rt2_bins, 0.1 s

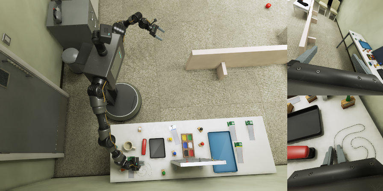R 495 -672 16, 63 19 -75, 28 -96 0, 13. L 397 485 329, 90 -11 -41, 0 -97 26, 110. Base. Camera 510 -574 1754, -9 29 -95, 97 25 -2

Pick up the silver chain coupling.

0 128 128 128 128 128 128 255 128 128 128 128 128 128 0 128 128 128
